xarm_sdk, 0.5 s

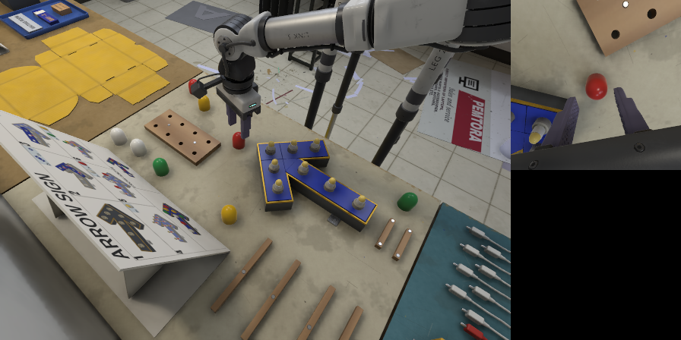R 612 -131 67, -1 0 -100, -25 -97 0, 46. Base. Camera 977 205 548, -48 -36 -80, -64 77 4
arm.set_servo_cartesian([612.4, -130.9, 67.0, -179.9, 0.3, -14.4])
arm.set_gripper_position(359)
base.move(0.0, 0.0, 0.0)

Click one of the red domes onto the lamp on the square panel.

arm.set_servo_cartesian([612.2, -130.9, 50.8, -179.9, 0.3, -14.0])
